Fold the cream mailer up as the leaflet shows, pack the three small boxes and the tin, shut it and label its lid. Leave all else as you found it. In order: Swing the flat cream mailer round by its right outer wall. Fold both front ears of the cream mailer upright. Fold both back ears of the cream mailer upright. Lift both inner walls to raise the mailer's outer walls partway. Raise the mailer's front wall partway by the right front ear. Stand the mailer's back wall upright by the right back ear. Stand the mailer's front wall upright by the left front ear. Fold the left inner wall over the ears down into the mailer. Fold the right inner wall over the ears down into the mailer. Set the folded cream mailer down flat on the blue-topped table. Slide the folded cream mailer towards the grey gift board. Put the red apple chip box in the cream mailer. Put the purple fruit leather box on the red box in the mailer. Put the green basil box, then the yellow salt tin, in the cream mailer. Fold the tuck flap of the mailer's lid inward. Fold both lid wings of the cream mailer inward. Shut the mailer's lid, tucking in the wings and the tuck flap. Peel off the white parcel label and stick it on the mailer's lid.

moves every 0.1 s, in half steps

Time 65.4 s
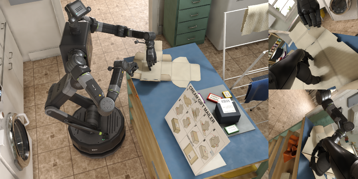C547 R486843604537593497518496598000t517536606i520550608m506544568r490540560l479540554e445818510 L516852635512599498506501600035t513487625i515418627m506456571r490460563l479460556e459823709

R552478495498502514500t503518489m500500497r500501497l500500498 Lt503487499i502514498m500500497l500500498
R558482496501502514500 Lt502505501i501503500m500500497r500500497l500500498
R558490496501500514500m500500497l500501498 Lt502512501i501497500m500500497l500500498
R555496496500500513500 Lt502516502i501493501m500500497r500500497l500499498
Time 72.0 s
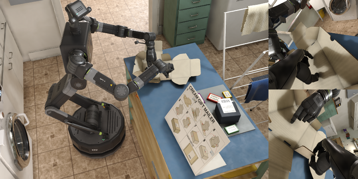C547 R545842598536593496518497598000t518538606i519552608m507543567r490540559l479540554e467811532 L516852635511599499506501600035t514482623i516408625m506456573r490459565l478460559e460823709

R455478507498500481500m500500497r500501497l500500498
R452480509498500481500
R450486511498500481500
R451494512498500484500i504482485m500501498r499501499l500501499
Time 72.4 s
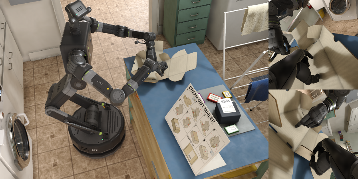C547 R537839599549587495518495598000t518538606i519552609m507543564r490541557l479540552e461814524 L516852635511599499506500600039t514486623i516408625m506456573r490459565l478460559e460823709

R454500513499500486500
R454508513497500487500
R457516510497500487500t503518488i504482485m500501499r500502499l500501499
R460522510499498488500
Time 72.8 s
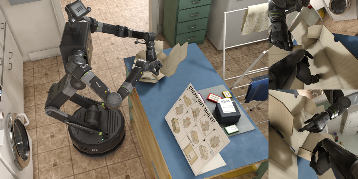C547 R529838600559581494518494598000t517538606i519552609m507545563r490542556l478541551e456816519 L515852635512599499506500600039t514486623i515408625m506456573r490459565l478460559e460823709

R466526508498498491500
R470528508497500492500
R478528507497500492500
R486528505
